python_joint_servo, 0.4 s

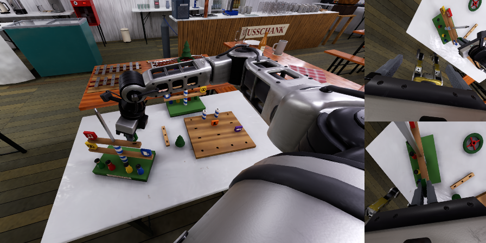R joints 83 40 -91 109 -105 71 27, 452 -91 223, 21 20 -96, 70 -71 1, 9. L joints 135 32 -103 96 -51 98 -118, 386 120 502, 0 0 -100, 0 -100 0, 110. Torso joints 461. Base. Head -38 45. Camera 105 -49 597, 56 -43 -71, -61 -79 0
right.servo_j([1.446, 0.690, -1.594, 1.907, -1.835, 1.241, 0.469])
right.gripper.move(0.009)
left.servo_j([2.357, 0.557, -1.803, 1.672, -0.898, 1.711, -2.056])
left.gripper.move(0.110)
torso.move(0.461)
base.move(0.000, 0.000, 0.000)
head.move(-0.658, 0.787)

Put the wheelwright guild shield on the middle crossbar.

right.servo_j([1.414, 0.694, -1.608, 1.915, -1.891, 1.204, 0.492])
right.gripper.move(0.000)
